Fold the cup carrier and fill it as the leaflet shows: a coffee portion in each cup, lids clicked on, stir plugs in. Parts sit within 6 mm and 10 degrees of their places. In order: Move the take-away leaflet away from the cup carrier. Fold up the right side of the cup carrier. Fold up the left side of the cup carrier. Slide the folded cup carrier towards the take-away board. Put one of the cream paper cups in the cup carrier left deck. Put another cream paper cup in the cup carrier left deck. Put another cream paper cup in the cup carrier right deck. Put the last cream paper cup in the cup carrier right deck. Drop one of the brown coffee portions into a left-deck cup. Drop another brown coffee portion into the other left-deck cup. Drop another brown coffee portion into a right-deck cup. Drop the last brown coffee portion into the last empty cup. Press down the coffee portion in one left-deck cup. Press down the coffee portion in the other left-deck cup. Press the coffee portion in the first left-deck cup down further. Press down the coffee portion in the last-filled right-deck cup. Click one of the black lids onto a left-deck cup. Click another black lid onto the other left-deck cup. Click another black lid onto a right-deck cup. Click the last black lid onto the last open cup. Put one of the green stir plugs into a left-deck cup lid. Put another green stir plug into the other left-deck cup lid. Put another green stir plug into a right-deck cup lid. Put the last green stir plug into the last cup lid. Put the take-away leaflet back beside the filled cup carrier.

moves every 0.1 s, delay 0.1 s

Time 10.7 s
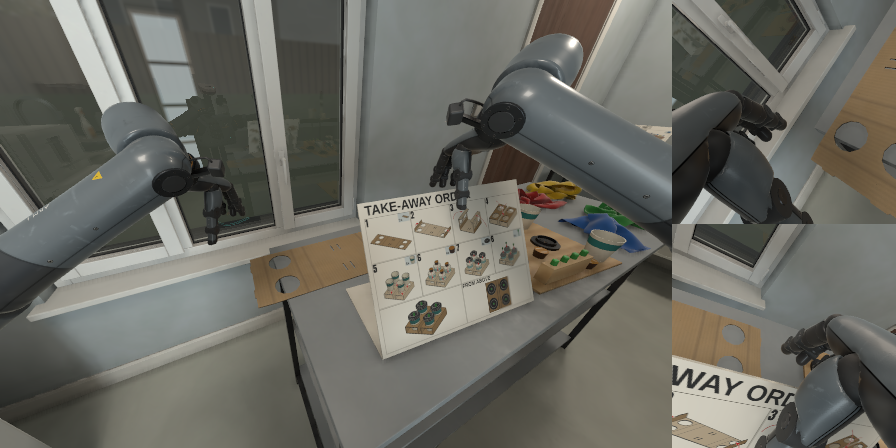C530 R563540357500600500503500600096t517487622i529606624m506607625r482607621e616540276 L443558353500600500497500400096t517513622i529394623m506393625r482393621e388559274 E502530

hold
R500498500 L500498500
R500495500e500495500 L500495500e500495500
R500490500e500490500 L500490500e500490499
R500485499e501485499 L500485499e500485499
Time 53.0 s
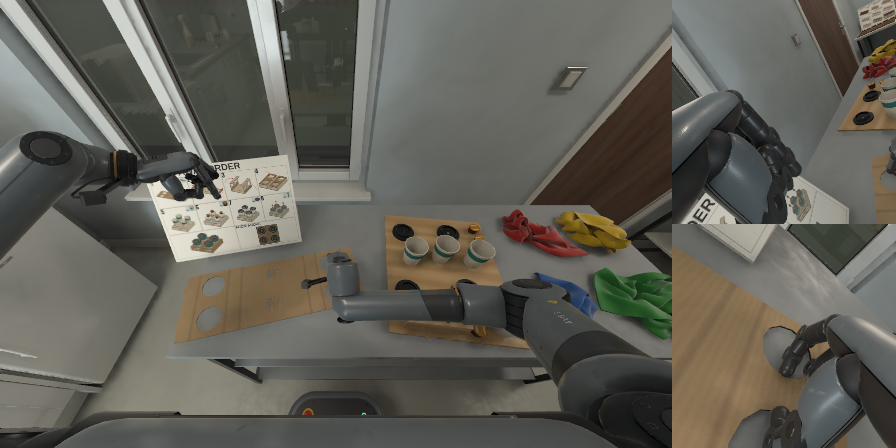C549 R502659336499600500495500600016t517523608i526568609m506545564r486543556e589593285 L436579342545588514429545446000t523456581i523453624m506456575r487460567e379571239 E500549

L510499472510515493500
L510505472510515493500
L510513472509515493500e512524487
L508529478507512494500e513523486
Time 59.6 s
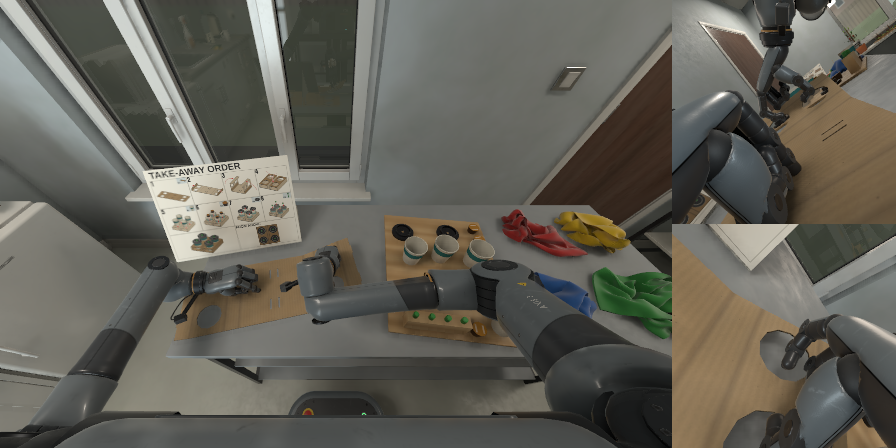C549 R500649336527596506494496600027t518516608i527577609m506543571r487541562e577591293 L443656325563576515426565482000t523456581i524452624m506456575r487460567e403606236 E500549

R499489503
R499479503m500500501
R498476503m500500501r500500501
R498479503e501491506
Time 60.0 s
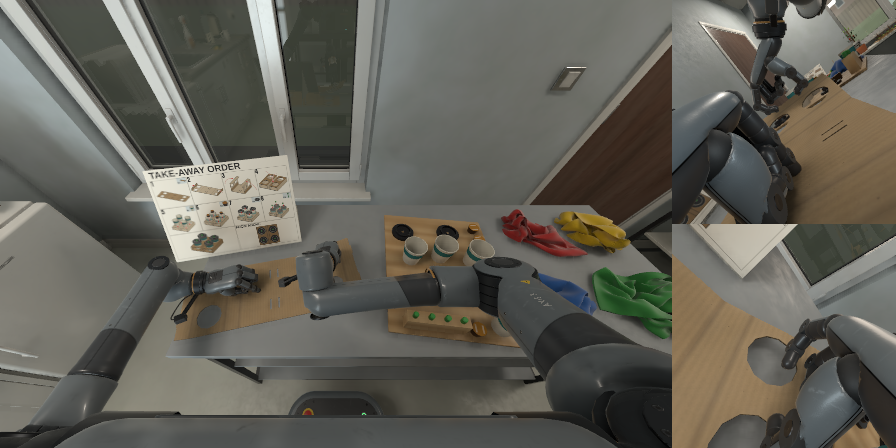C549 R499643336526596505494496600028t518516608i527577609m506544574r487540566e578590294 L443656325563576515426565482000t523456581i524453624m506456575r487460567e403606236 E500549

R499488502
hold
Li499515493
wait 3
R498501503
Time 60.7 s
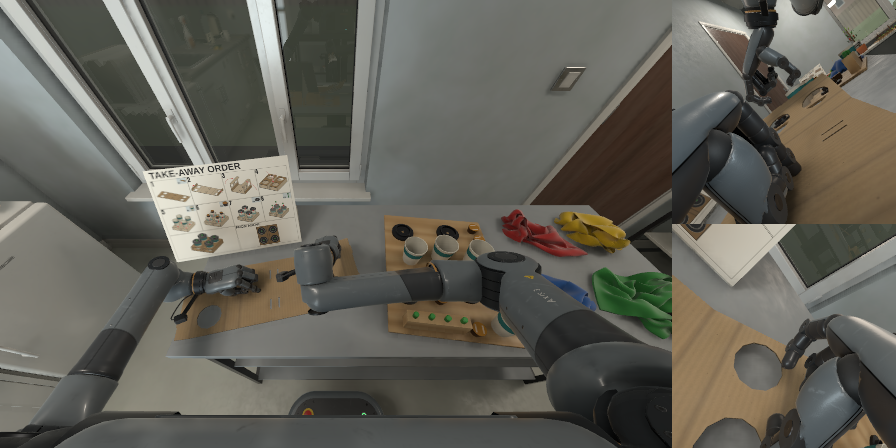C549 R499638336527596505494496600028t518516608i527577609m506544575r487540567e578587296 L443656325563576515426565482000t523456581i524452624m506456575r487460567e403606236 E500549

R498502504
R498502504 Li499516492
hold
hold
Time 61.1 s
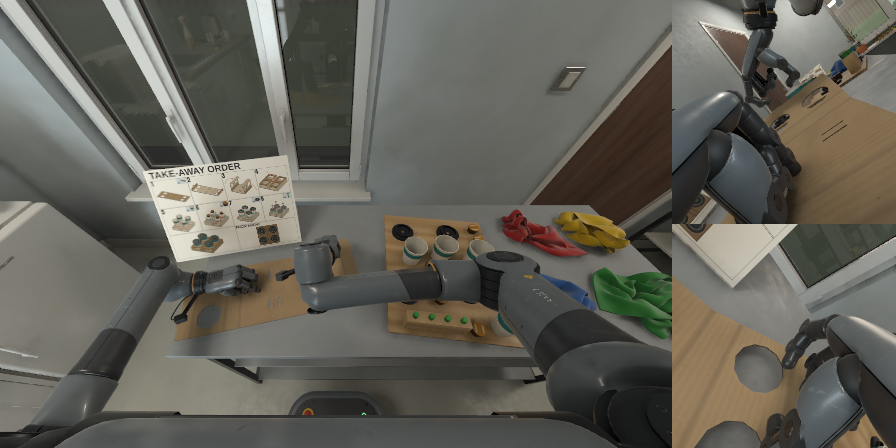C549 R499639337527596505494496600028t518516608i527577609m506544575r487540567e578587296 L443656325563576515426565482000t523456581i524452624m506456575r487460567e403606236 E500549

hold
Rt500499502i500502503m500500502
Rt499494509i501509511m500502515r500499508
Rt499484514i501519515m500520538r500505531
Rt500477512i502524510m500550545r498536551
Rt500479504i501514503m500557530r495564543
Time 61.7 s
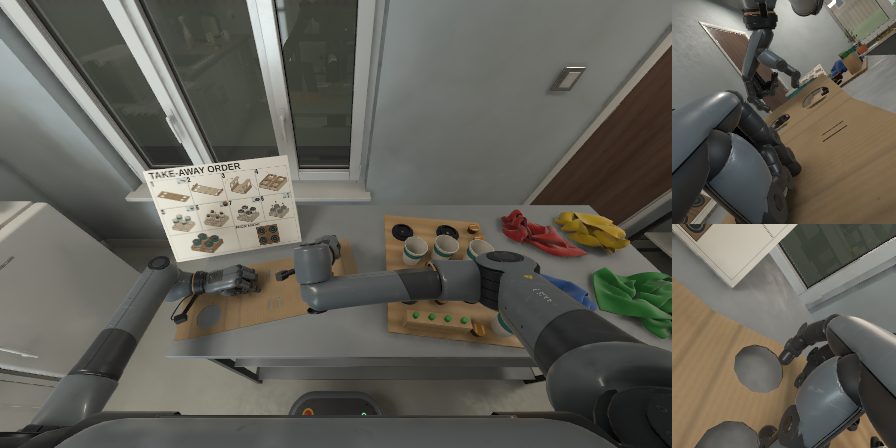C549 R499639337527596505494496600064t517500623i528598624m506564615r487547601e578587296 L443656325563576515426565482000t523456581i524453624m506456575r487460567e403606236 E500549

Rm500536510r495558520
Rt500494499i500503499m500518500r497528502
Rm500509500r499511498 Li499517492
Rm500506500
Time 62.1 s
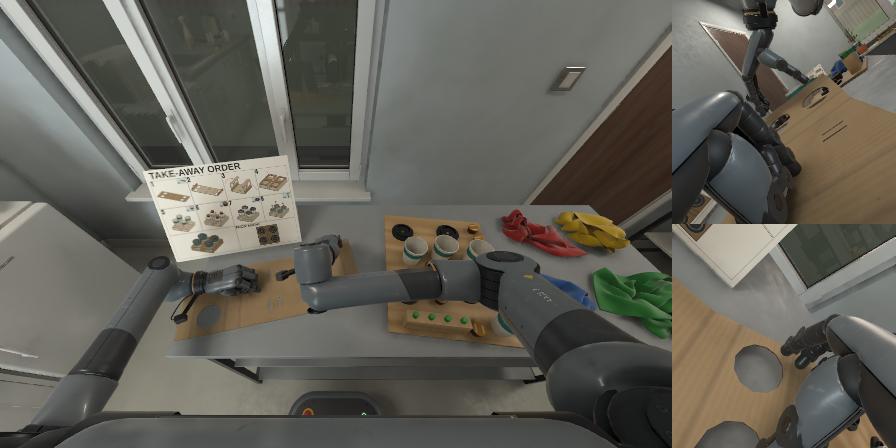C549 R499639337527596505494496600096t517487622i529605623m506605625r482603622e578587296 L443656325563576515426565482000t523456581i524453624m506456575r487460567e403606236 E500549

Rt500501500i500498501m500499500r500501499
R500499502498497501500t500506502i499488502m500491500r501493500
R502497502495493502500t500511502i498484502m500488500r501489500 L499512499i499516492
R504495503493489504500t500516501i499488500m500488500r501489500
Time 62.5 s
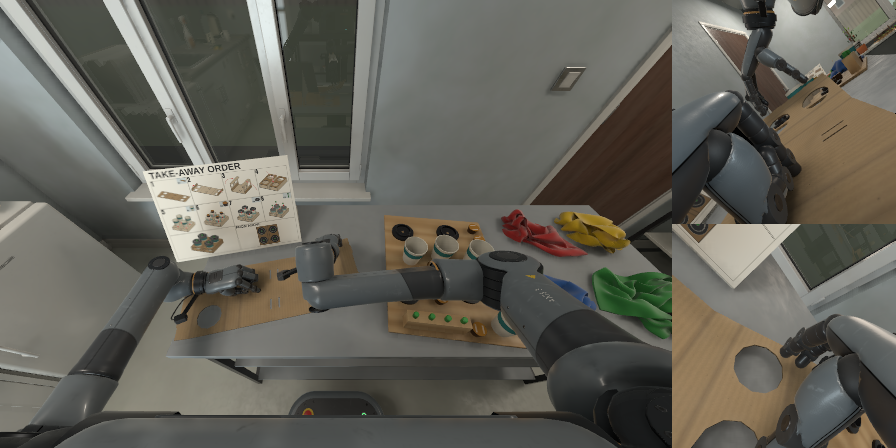C549 R499638337525597504491498600092t517490623i528597625m506600625r483601621e579587296 L443656325563576515426565482000t523456581i523453624m506456575r487460567e403606236 E500549

R506493504491487505500t500513500i499491499m500488500r501489500
R506492504490486505500t500509500i499491500m500488500r501489500
R505492504490485505500t500510500i499488500m500488500r501489500
R505492504490485505500t500513500i499490500m500488500r501489500
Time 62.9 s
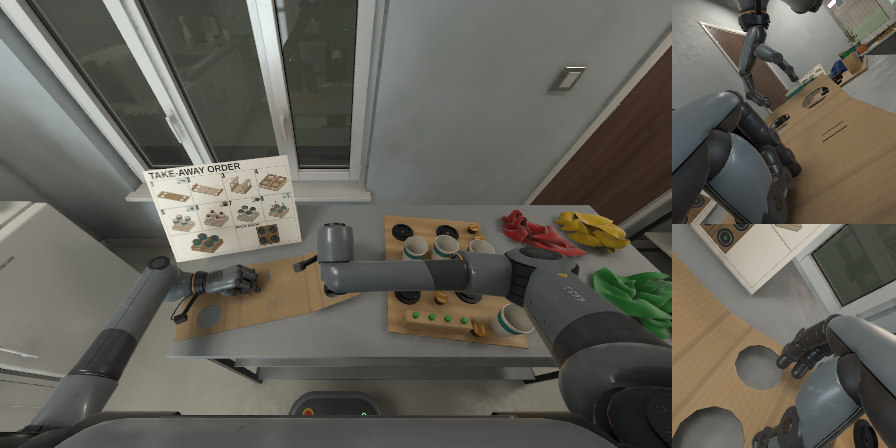C549 R502635337519598496471510595061t517506624i527584625m506585625r484586621e588583294 L443656325563576515426565482000t523456581i523453624m506456575r487460567e403606235 E500549

R505492504490486505500i500495500m500495500r500495500
R505493504489486506500t500499500r500495500
R506493504489486506500t500507499i499493499m500496499
R506492505490485505500t500501500i500499500m500498500r500497500
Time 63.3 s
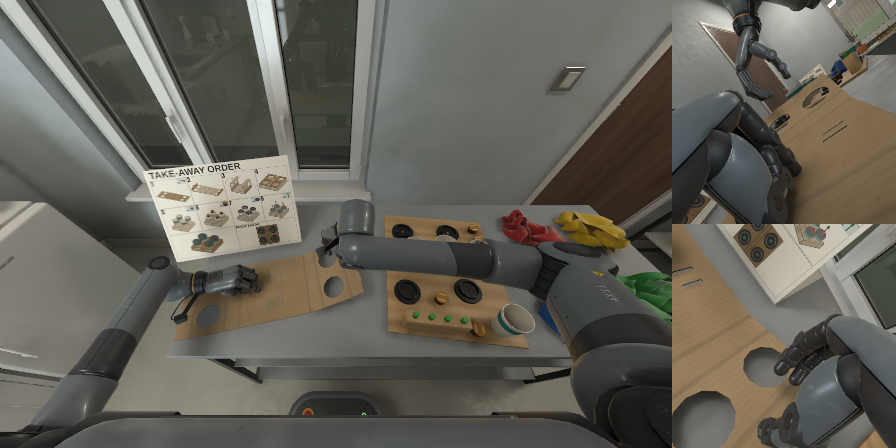C549 R504631338513598484449521583045t517515624i526576625m506577625r485577621e595577293 L443656325563576515426565482000t523456581i523453624m506456575r487460567e403606236 E500549

R505493505491485505500t500506499i500497499m500498499
R505494504491485506500t500499500i500502500m500501500
R506495504493485506500
R506498504495484507500
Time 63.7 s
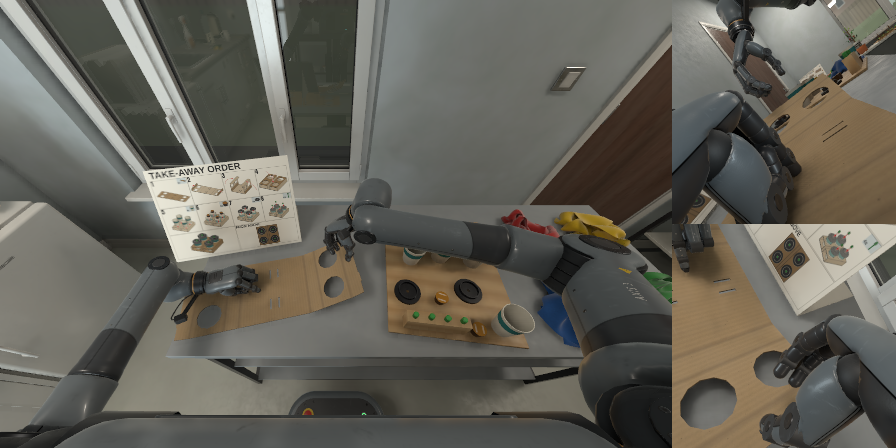C549 R508627338509596473427525564039t517519623i526574624m506575624r485575621e600572293 L443656325563576515426565482000t523456581i523453624m506456575r487460567e403606235 E500549

R506500503497484508500i500501500
R507502503500484508500e508496495
R506504502503485509500
R506506502505486509500
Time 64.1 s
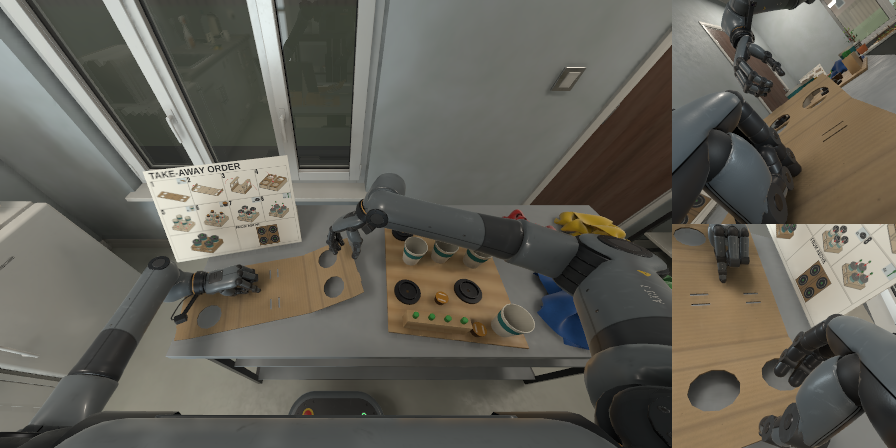C549 R510627339505596474413516546040t517518623i526575624m506576624r485575621e602571291 L443656325563576515426565482000t523456581i523453624m506456575r487460567e403606235 E500549

R506507502505486509500
R505507502505485510500
R505507502506486510500
R506508502506486510500
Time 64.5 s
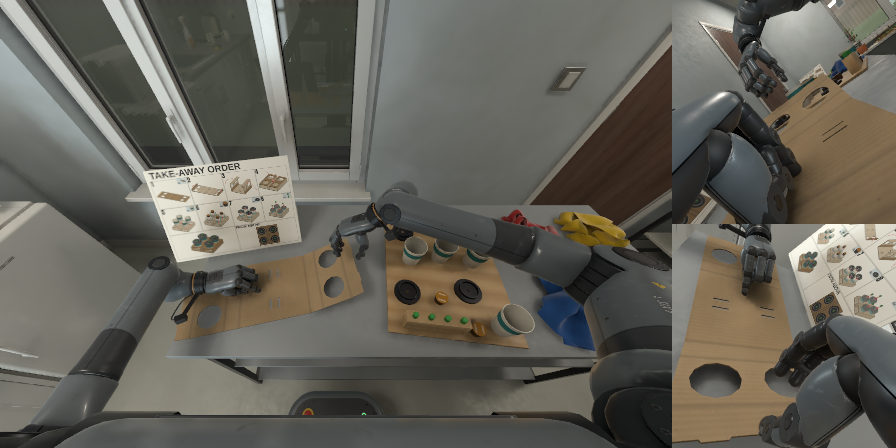C549 R513630339495598482403499526040t517518623i526575624m506576624r485575621e606572287 L443656325563576515426565482000t523456581i523453624m506456575r487460567e403606236 E500549

R506507502506486510500
R506508502506486510500
R506508502506486509500
R505507503506486509500
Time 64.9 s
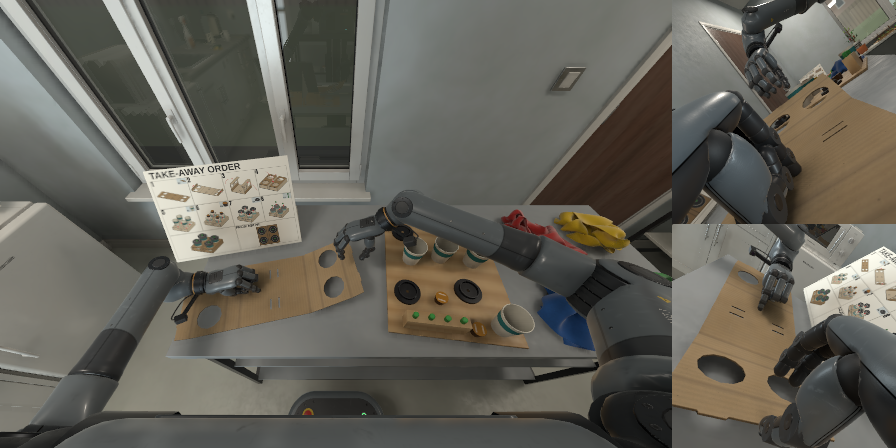C549 R516633340482598490402483504040t517518623i526575624m506576624r485575621e608576283 L443656325563576515426565482000t523456581i523453624m506456575r487460567e403606236 E500549

R505507503506486510500
R505507503505488509500
R504506502503490506500
R502504502502494503500
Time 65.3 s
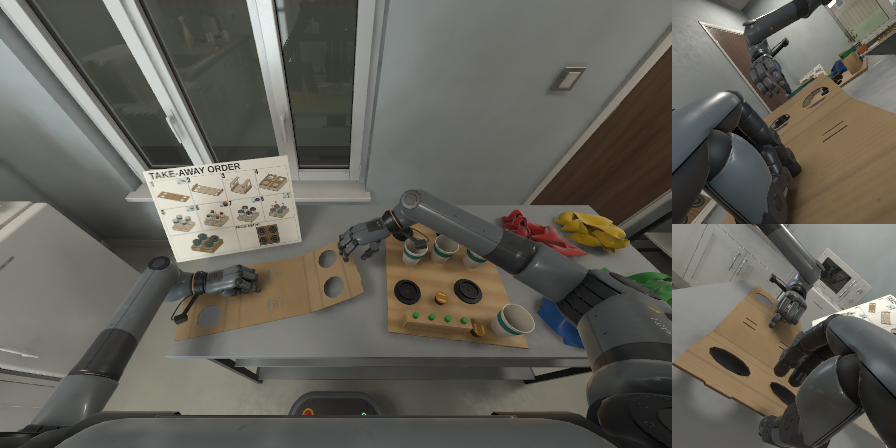C549 R518635340470595493407469481040t517518623i526575624m506576624r485575621e606581282 L443656325563576515426565482000t523456581i523453624m506456575r487460567e403606236 E500549

hold
hold
R498513502499500501500t500499500i500502500m500501500r500502500
R497526502498501504500t500498500
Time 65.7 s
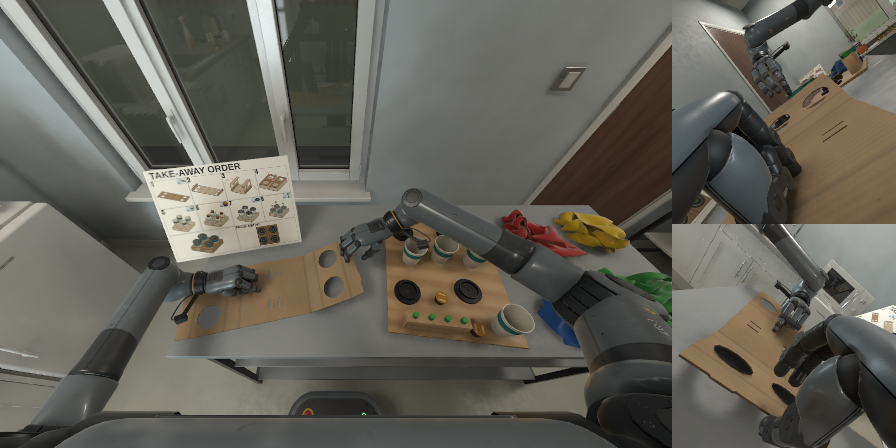C549 R518636340469595494408468479040t517518623i526575624m506576624r485575621e605582282 L443656325563576515426565482000t523456581i523453624m506456575r487460567e403606236 E500549

R492529500498501504500m500501500
R487525499499500503500
R483517499500500499500e491505505 L499512499
R482510498501501494500
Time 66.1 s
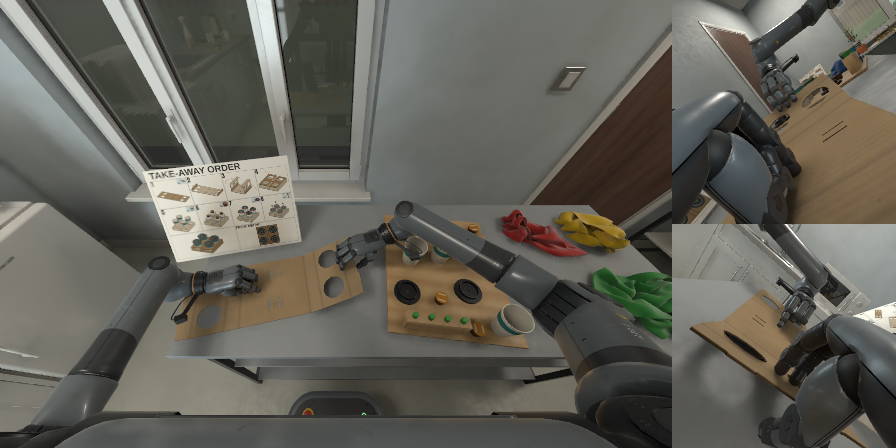C549 R513648339465593492409464481043t517516623i526577624m506577624r485577621e600588282 L443656325563576515426565482000t523456581i523453624m506456575r487460567e403606235 E500549

R488507499502500488500 Li499515493
R495508500503500484500
R498509502504500483500
R498511502504500482500
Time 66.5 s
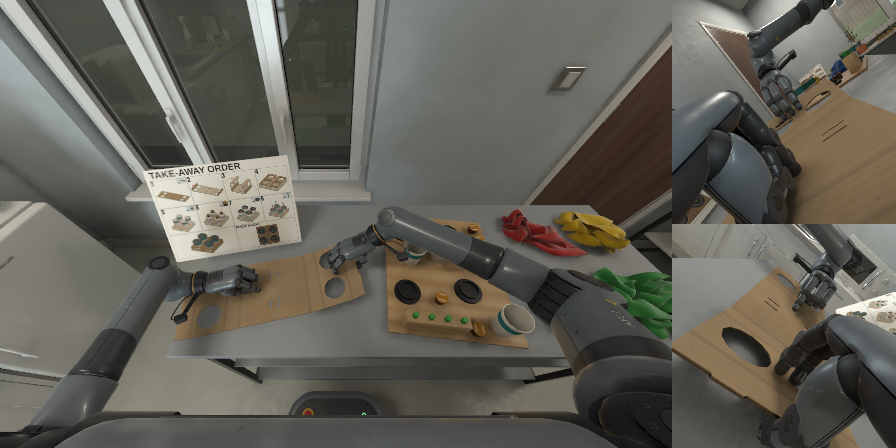C549 R511650339482598496404481480046t517515623i526577624m506577624r485577621e599585285 L443656325563576515426565482000t523456581i523453624m506456575r487460567e403606235 E500549

R497511501503500482500m500501501r500498500
R496509501503500481500t500508500i500498500m500499501r500495500
R494506500504500481500t501513499i500495500m500498500 Li499514493
R490502500504500481500t501518498i499492499m500496500
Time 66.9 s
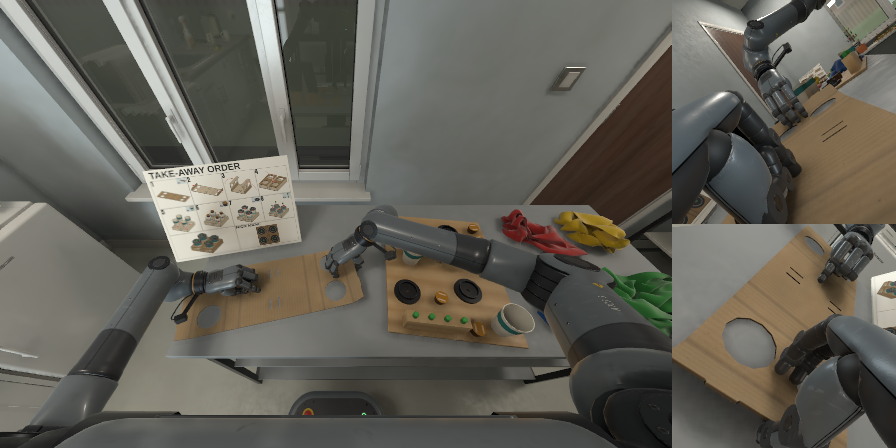C549 R511653339508600501402508480047t517514624i526577624m506578624r485574621e596582290 L443656325563576515426565482000t523456581i523454624m506456575r487460567e403606236 E500549

R488499500503500482500t501514498
R485499499503500485500t501509499m500497500r500498500
R481499498501500493500t500503499i500501500m500499500e484496510
R480499497499500502500t500501500i500503501m500501500
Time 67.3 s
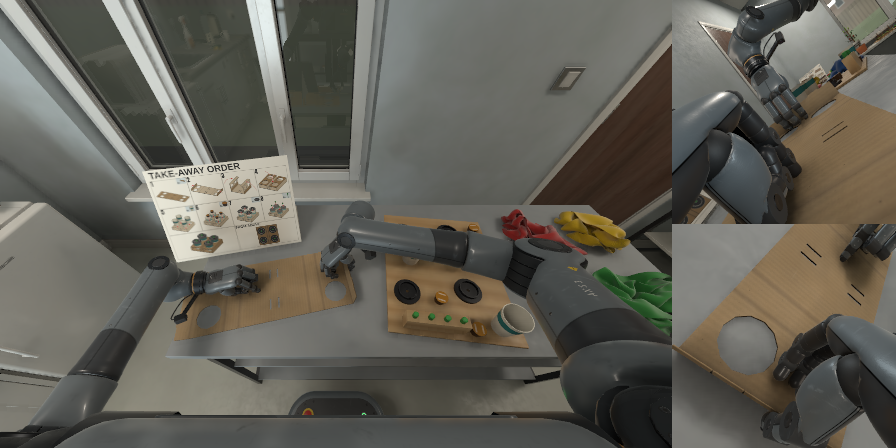C549 R506653338530595506407530481034t517520623i526570623m506573624r485571621e587579297 L443656325563576515426565482000t523456581i523453624m506456575r487460567e402606235 E500549

R481500497498500510500t500501500i500503501m500502500
R483502498497500515500t500499500i501506501m500503501r499506500 Li499514493
R486505498496500518500
R489506499496500518500t500505500
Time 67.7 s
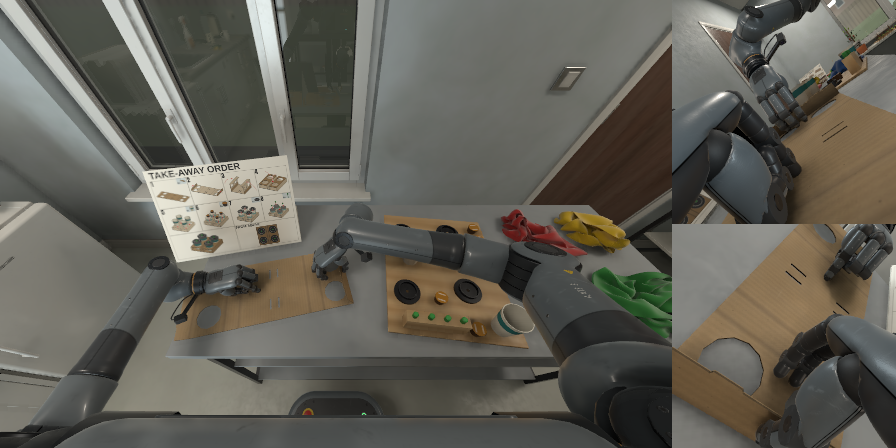C549 R500653336511599502403511480050t517509624i526576625m506576625r485575621e588582295 L443656325563576515426565482000t523456581i523454624m506456575r487460567e402606235 E500549

R491507500496499514500t500509500m500501500
R494507501497500511500t500511500
R496506501498500507500t500513500
Rt500516499
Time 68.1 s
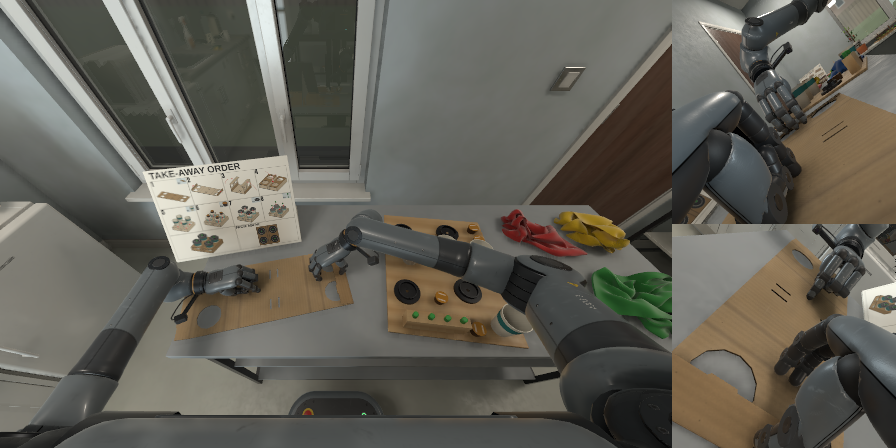C549 R498654336496600499402496480053t517507624i526577625m506577625r485577621e589585292 L443656325563576515426565482000t523456581i523453624m506456575r487460567e402606236 E500549

R496506500t500517499
Rt500519499 Li499514493
Rt500520498
Rt501520498
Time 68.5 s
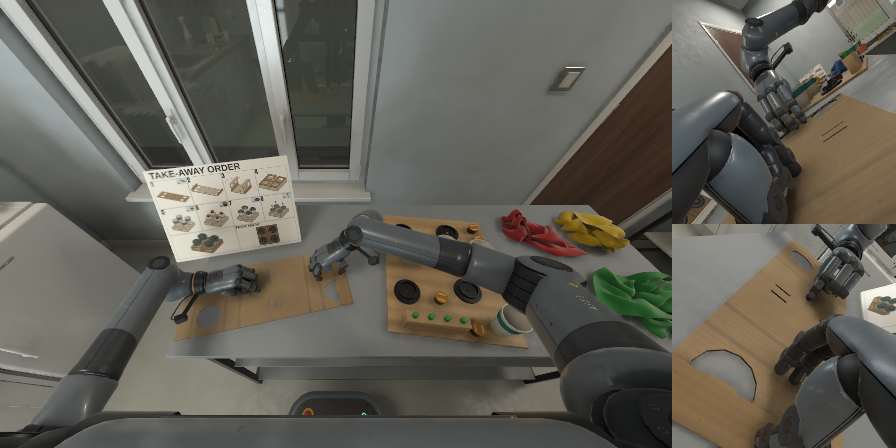C549 R498654336496600499402496480050t516511624i526577625m506577625r485577621e589585292 L443656325563576515426565482000t523456581i523454624m506456575r487460567e402606236 E500549

Rt501520498
Rt501519498
Rt501519497
Rt502518497
R497505500t502514498i500502500m500502500r500503500
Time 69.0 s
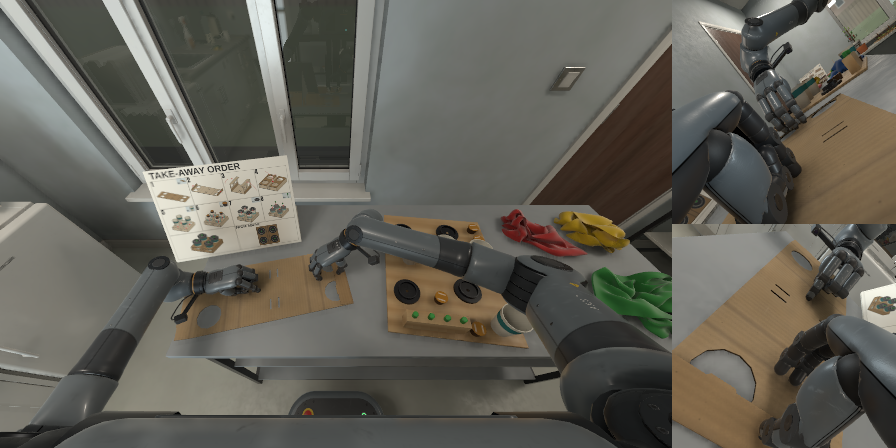C549 R498654337497600499402496480043t516517623i526577625m506577625r485577621e589585292 L443656325563576515426565482000t523456581i523454624m506456575r487460567e402606236 E500549

R502497501t502505500i501508500m500508500r499509500
R509488503t502494501i501513500m500513500r499513500
R516481505499500504500t501481502i502516500m500516500r499516500
R521482505498500507500t500474502i501514500m500514500r499514500
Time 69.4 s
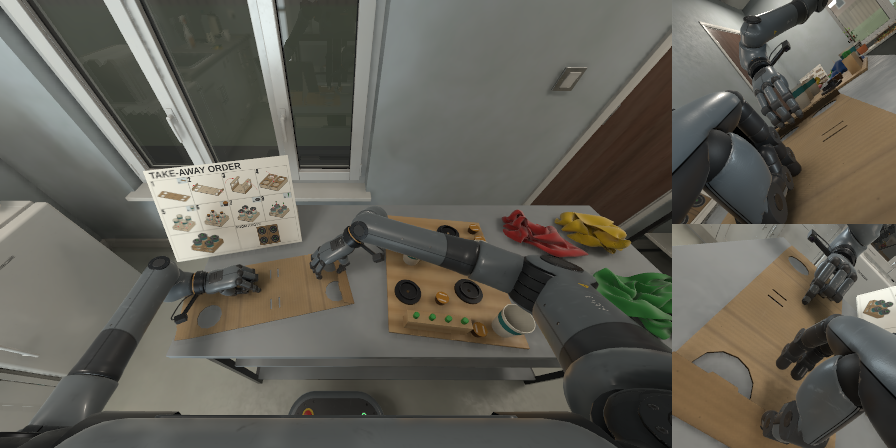C549 R502648337493600499402493480057t518516624i528590625m506590625r484590622e594583290 L443656325563576515426565482000t523456581i524452624m506456575r487460567e403606235 E500549

R520489505497500511500t499479500 Li499516493
R516496505496500514500
R511500505497500513500
R506501504498500510500t500498499 Li499514494
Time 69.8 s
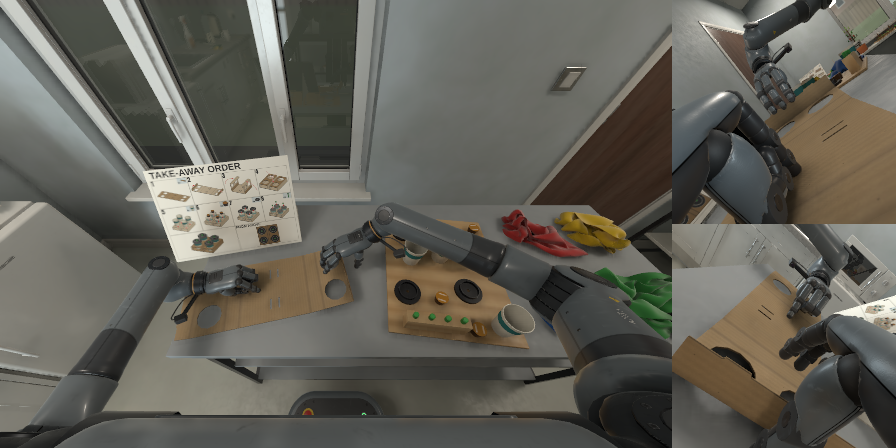C549 R509645338475597495405475480086t517496624i528599625m506599625r483599621e600585284 L443656325563576515426565482000t523457581i523453624m506456575r487460567e403606235 E500549

R502502503498500505500 Li499513494
R499502502
hold
R499501501500500500500
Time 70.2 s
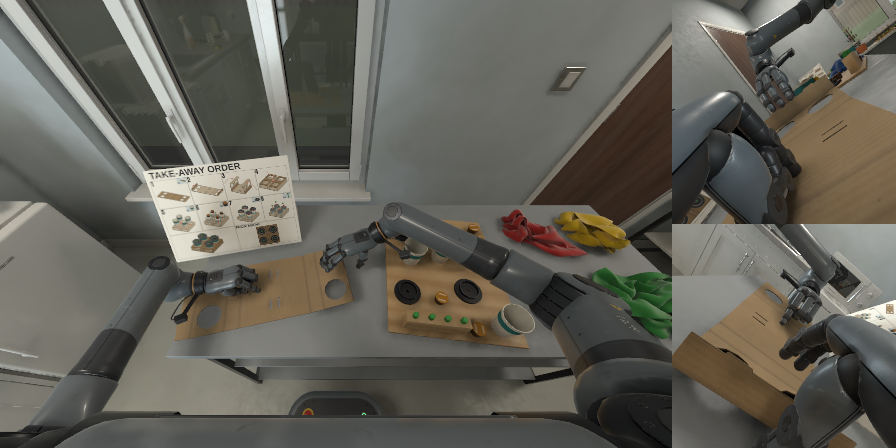C549 R509645338471595493407470481087t517495623i528599625m506599625r483599621e600586283 L443656325563576515426565482000t523457581i523454623m506456575r487460567e403606235 E500549

hold
R499503502
R495511501499500503500 Li499512494
R491519499499500505500e491510499
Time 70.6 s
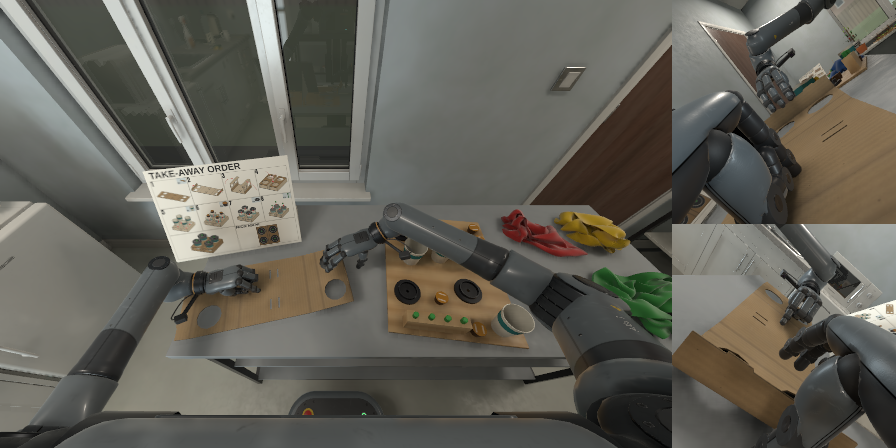C549 R509647338469595493407468481087t517495623i528599625m506599625r483599621e599588283 L443656325563576515426565482000t523457581i523453624m506456575r487460567e403606235 E500549

R483516498e490508502 Li499512495
R477509497500500499500e489504505 Li499511495
R478504497501500495500 Li499511495
R484504498502500490500 Li499513494
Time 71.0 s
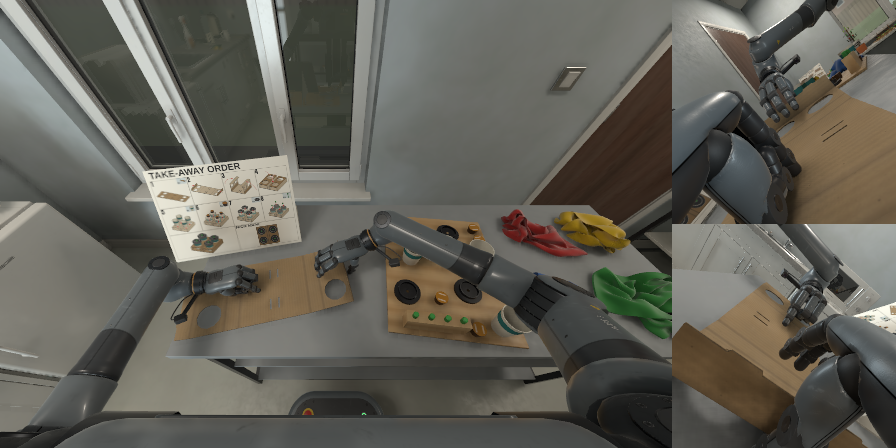C549 R502651337468594493408467481088t517494623i528599625m506599625r483599621e595590284 L443656325563576515426565482000t523456581i523453624m506456575r487460567e403606235 E500549

R489505499503500486500
R492506500503500484500
R493506500503500483500t500505502
R493505500504500482500t500506502
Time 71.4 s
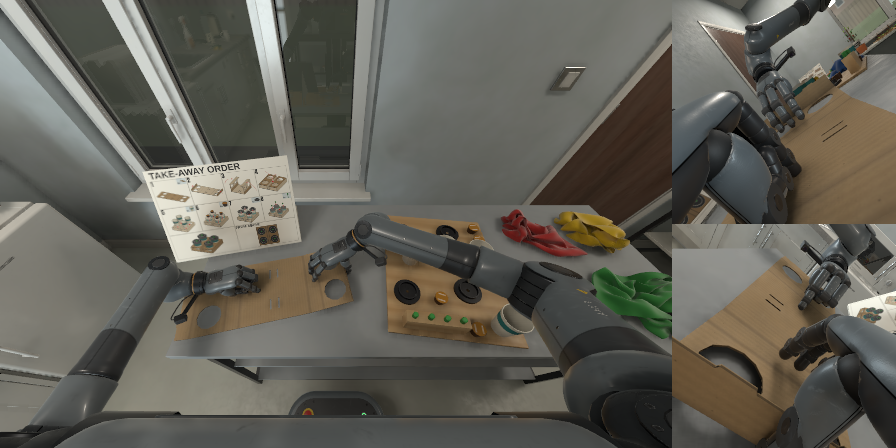C549 R499654336492600498402492480093t517489622i528599625m506599625r483599621e591585291 L443656325563576515426565482000t523456581i523453624m506456575r487460567e402606235 E500549

R493501500504499482500t500508502
R493498500504499482500t500510503
R492497499503500482500t500511502
R491497499503500481500t500512503e477487518
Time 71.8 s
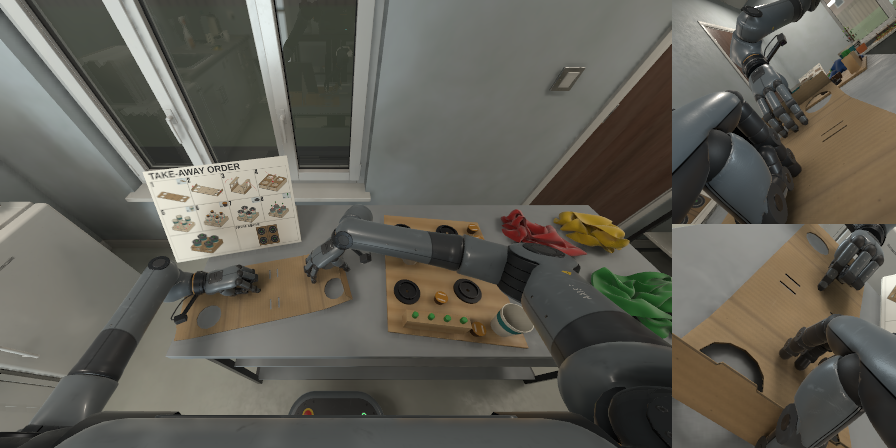C549 R497652336518598504404518480093t517490623i528599625m506599624r483599621e585580297 L442656325563576515426565482000t523456581i523453624m506456575r487460567e402606236 E500549

R488497499503500480500
R487497499503500481500t500512502 Li499512494
R485497498503500485500t500514502
R482495497502500491500t500515502m500503500
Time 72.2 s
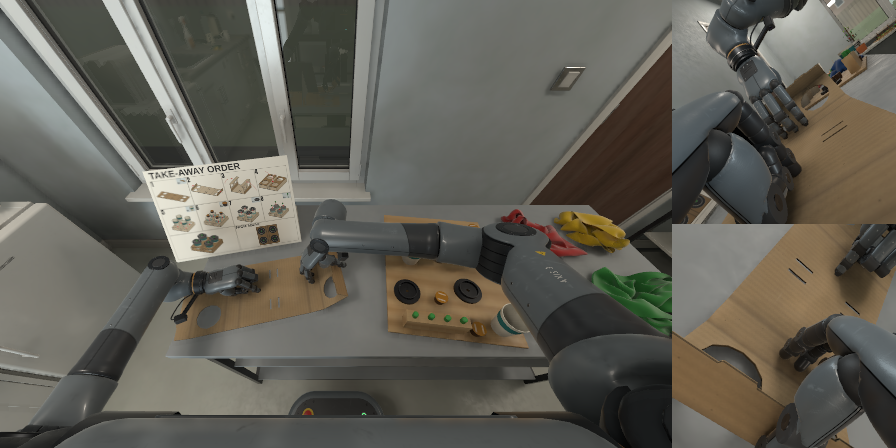C549 R495649335540591509411541481091t517490623i528599625m506597625r483599621e576576303 L443656325563576515426565482000t523456581i523453624m506456575r487460567e402606236 E500549

R475490496500500499500 Li499513494
R468485495498500507500t500517503m500501500 Li499514493
R466485494496499513500t500517503 Li499513494
R467487494496499516500m500499500 Li499513494
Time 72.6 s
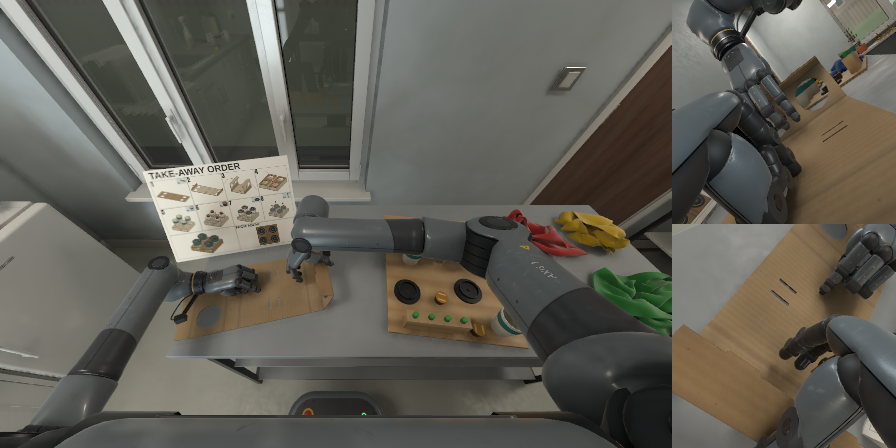C549 R485643333538592509410539481087t517495623i528599625m506600625r483599621e570574305 L443656325563576515426565482000t523456581i523453624m506456575r487460567e403606236 E500549

R473491496496500517500
R478495497495500518500t501505501
R481497498495500519500t501501501
R483499498496500519500t501499500
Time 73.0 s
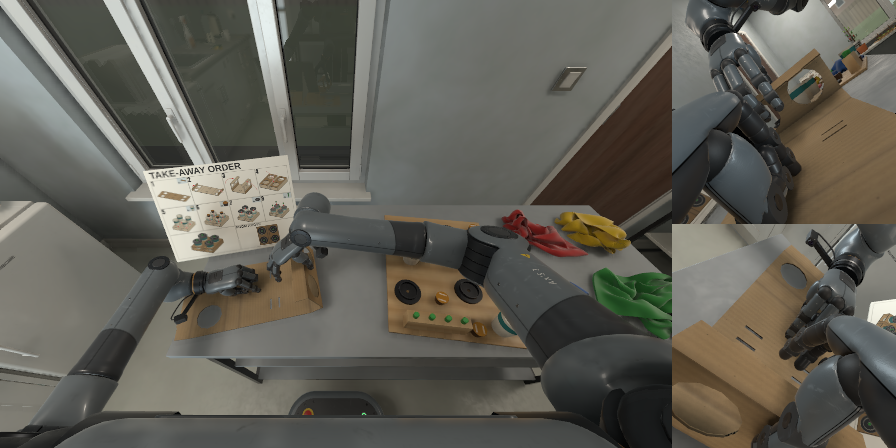C549 R473639330513599503403513479078t517504625i528599625m506599625r483599621e570578303 L443656325563576515426565482000t523456581i524452624m506456575r487460567e403606235 E500549

R486502499496500518500t500498500
R489504500496501517500t500497500
R491504500496501515500t500498500
R494504500497500511500t500499500
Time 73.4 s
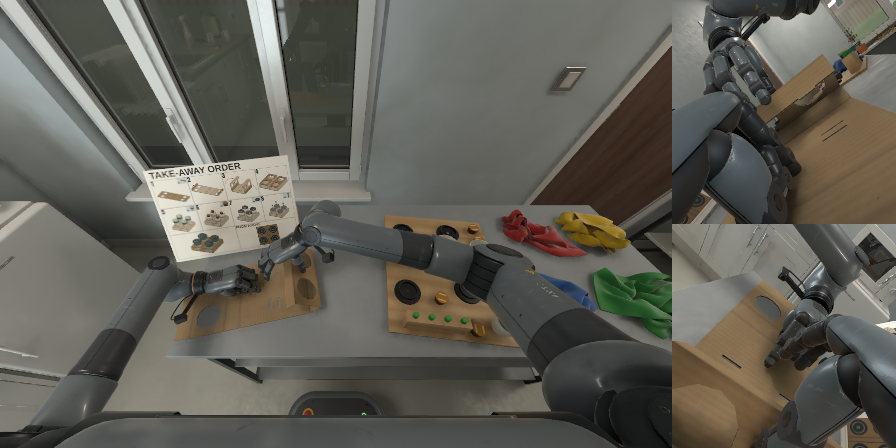C549 R466639329485599497403484480085t517497625i528599625m506599625r483599621e574587297 L443656325563576515426565482000t523456581i524452624m506456575r487460567e403606235 E500549

R496503501499500506500t501499500 Li499514493
Rt501500500
Rt501500499
Li499515493
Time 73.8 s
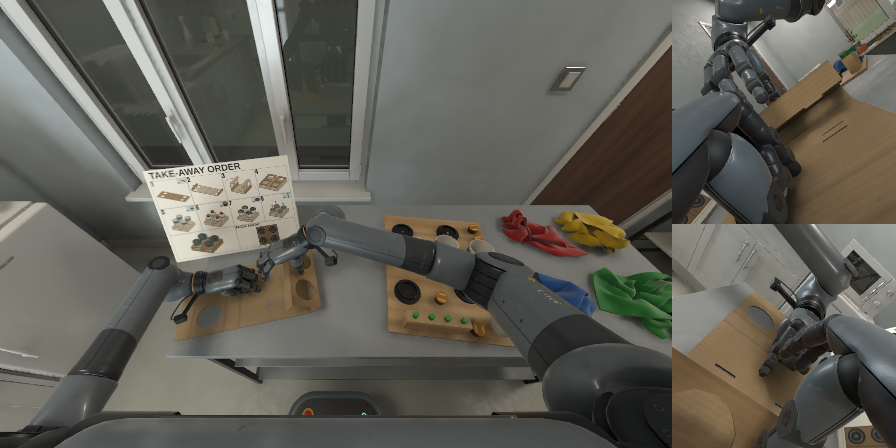C549 R465639329480598496404479480087t517495624i528599625m506599625r483599621e575588296 L443656325563576515426565482000t523456581i523453624m506456575r487460567e403606235 E500549

R500500502t500502500i500498500m500497500r500498500 Li499514493
R506491503t500508500i499492500m500492500r501493500e508494502 Li499515493
R512481504499499500500t500513501i499489500m500488500r501489500e514489503
R519474505t500510501i499490500m500488500r501489500
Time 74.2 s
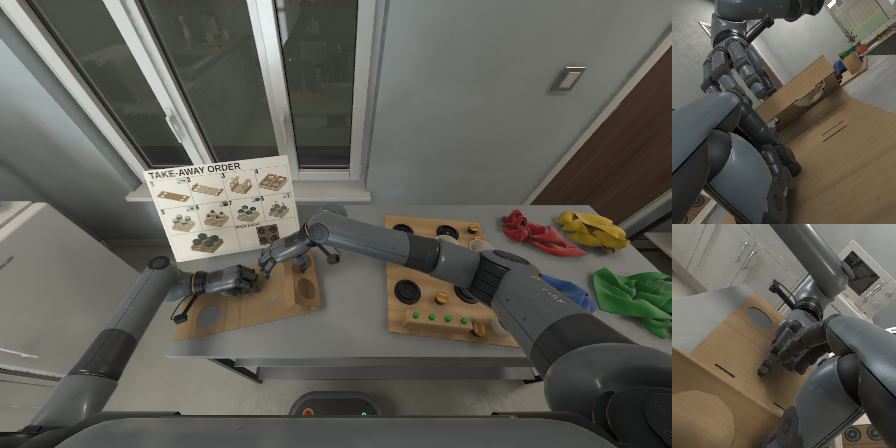C549 R468636329480598496404479480079t517498623i528593625m506593625r483594621e576587296 L443656325563576515426565482000t523456581i523453624m506456575r487460567e403606235 E500549

R525473506500500499500t500497500i499490500m500488500r501489500
R534476509500500497500i499490500m500488500r501489500 Li499514493
R542482511i499489500m500488500r501489500
R547492513i499494500m500495500r500495499
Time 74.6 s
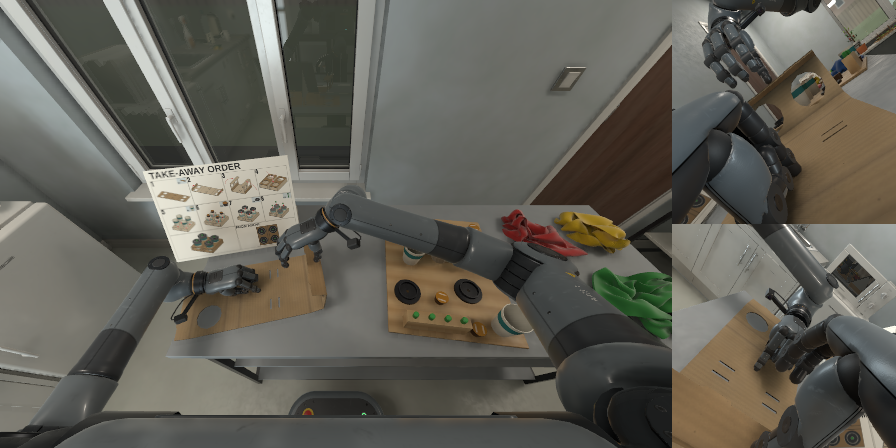C549 R481625332482598497404482479064t517498624i527580625m506578625r484580621e586582296 L443656325563576515426565482000t523456581i523453624m506456575r487460567e403606235 E500549

R549502513499500501500i499494500m500496500r500494499
R549507513499500502500t500509501i500496499m500498499 Li499515493
R547513512498500503500t500503500m500499500r500498500
R536526510498500505500t500506500i500499500r500499500e514506484
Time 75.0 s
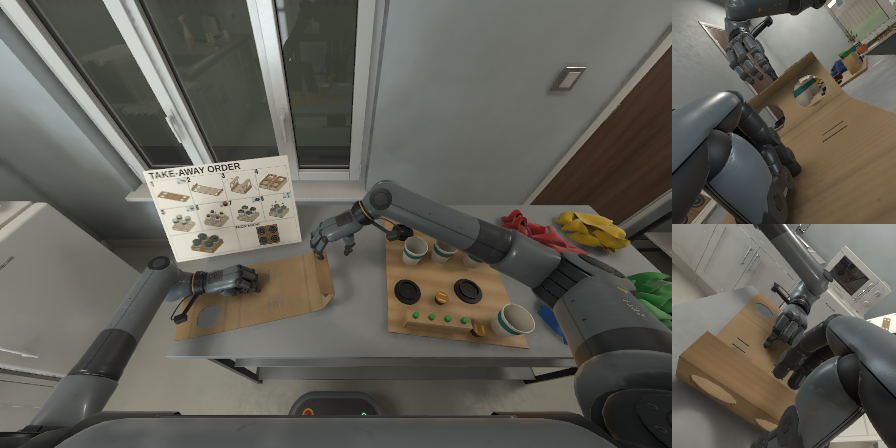C549 R502625336479598496404479479054t517501624i526572625m506572624r485573621e599580289 L443656325563576515426565482000t523456581i523453624m506456575r487460567e403606235 E500549

R522538507498500507500t500509499e504513487
R510537505498500506500t500511500
R503529502498500504500t500512500
R500516501499500502500t500505500i500499500m500499500
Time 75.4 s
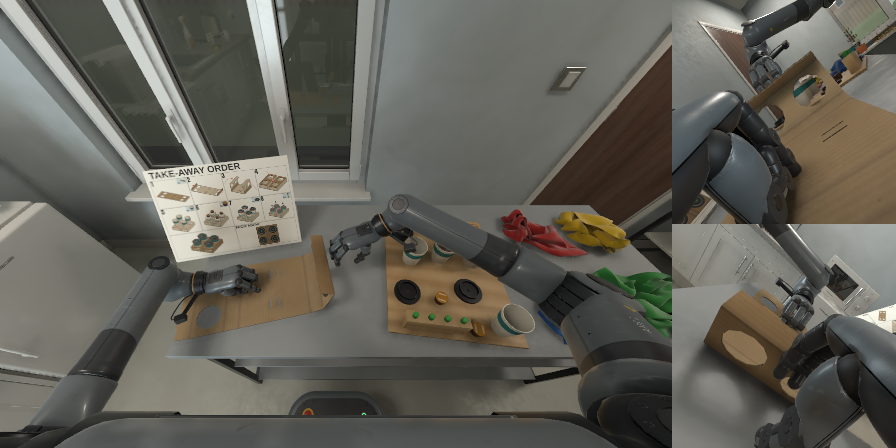C549 R511640338469595493407469480043t517513624i526572625m506573625r485572621e601586282 L443656325563576515426565482000t523456581i523453624m506456575r487460567e403606235 E500549

R499506501t501515498i499492498m500495499
Rt500503500i500501500m500499500
Rt500502500i500501500
R497501502i501506501m500504501r500502500
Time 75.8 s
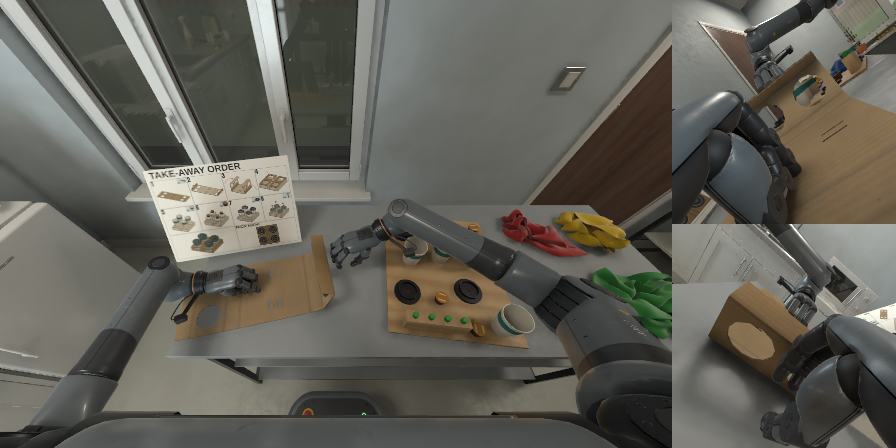C549 R511641338469595493407468480032t517521623i526569624m506570624r485572621e601587282 L443656325563576515426565482000t523456581i523453624m506456575r487460567e403606235 E500549

R488505500
R477509498 Li499514493
R472511497m500501500
R470511496500499501500
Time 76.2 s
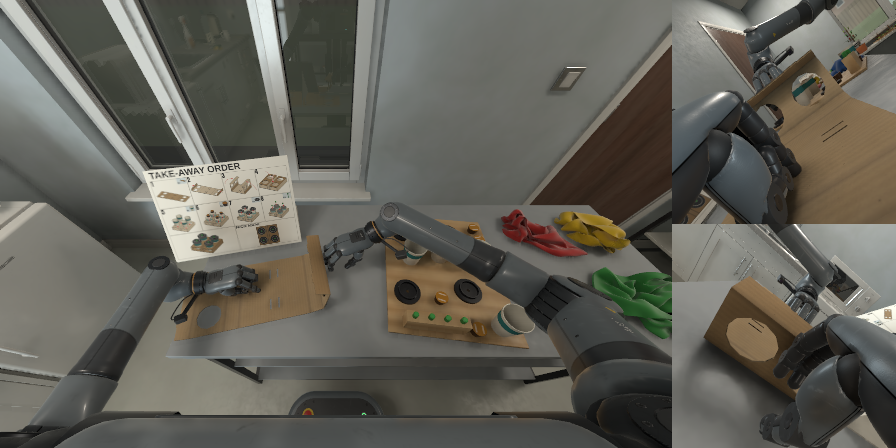C549 R504644337469595493407468480037t517520623i526573625m506573625r485574621e598588283 L443656325563576515426565482000t523456581i523453624m506456575r487460567e403606235 E500549

R473510496500500504500m500501499
R476509497499500508500m500501499
R479508497497500512500
R481507498496500515500m500502500
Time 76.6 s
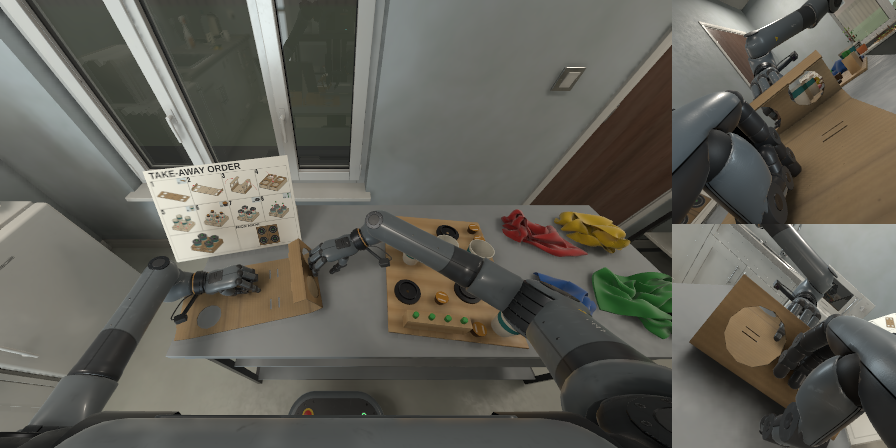C549 R493648335461591491411460480037t517520623i526573625m506573624r485574621e591593284 L443656325563576515426565482000t523456581i523453624m506456575r487460567e403606235 E500549

R483507498497500515500i500503500
R484506498498500512500 Li499515493
R484503498499500506500i501506501m500500501e490505500
R484500499 Li499514493
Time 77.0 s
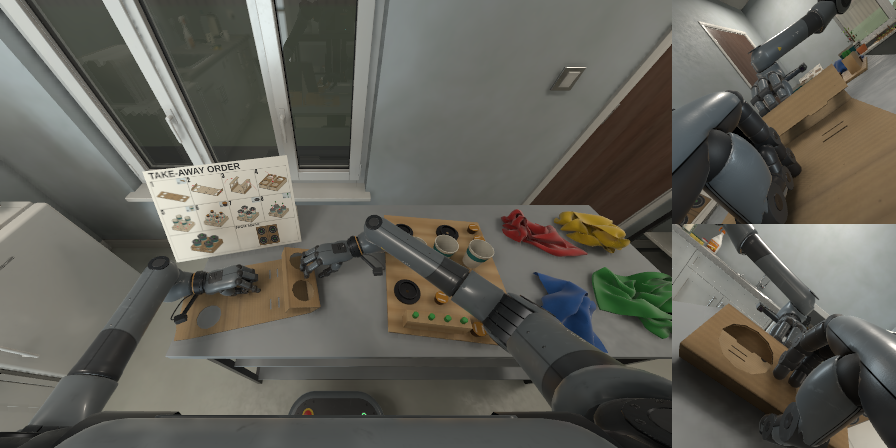C549 R485649333443581488421441482037t517520623i526573624m506575624r485574621e584600281 L443656325563576515426565482000t523456581i523453624m506456575r487460567e403606235 E500549

R485498499500500496500i500504500
R486496499501500492500i500501500
R487495499502500491500i500499500
R489496499502500491500t500505500i500498500m500499500r500496500
